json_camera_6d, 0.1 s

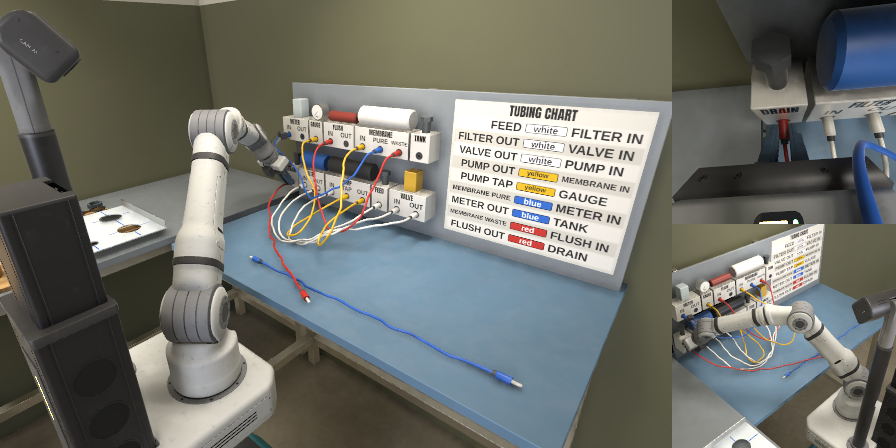R -171 -155 1457, 41 54 74, 76 25 -60, 13. Camera 531, -2 -92 -40
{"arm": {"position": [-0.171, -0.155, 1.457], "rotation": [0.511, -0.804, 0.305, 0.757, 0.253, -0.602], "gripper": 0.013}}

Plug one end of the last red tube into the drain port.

{"arm": {"position": [-0.172, -0.155, 1.457], "rotation": [0.511, -0.804, 0.305, 0.757, 0.253, -0.602], "gripper": 0.028}}
